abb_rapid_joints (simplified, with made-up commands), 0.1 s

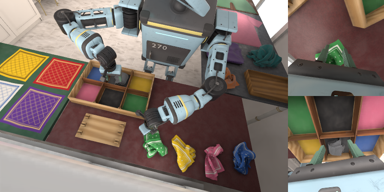R joints 107 68 -92 134 91 -89 57, 326 -280 141, -13 1 -99, 15 -99 -3, 72. L joints 101 2 -98 60 84 -78 107, 560 -3 39, 0 0 -100, -75 66 0, 42. Torso joints 447. Base. Camera 785 -43 793, -51 -4 -86, -22 97 9
T_ROB_R: MoveAbsJ [107.0,68.1,-92.1,134.1,91.1,-89.2,56.9], v10, fine, tool0;
T_ROB_R: g_MoveTo 71.5;
T_ROB_L: MoveAbsJ [100.9,2.4,-97.7,59.7,84.2,-77.6,107.1], v10, fine, tool0;
T_ROB_L: g_MoveTo 42.5;
Set_torso [446.7];
Set_base [0.0,0.0,0.0];

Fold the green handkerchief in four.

T_ROB_L: MoveAbsJ [99.2,2.0,-98.0,58.3,83.2,-76.2,106.6], v150, fine, tool0;
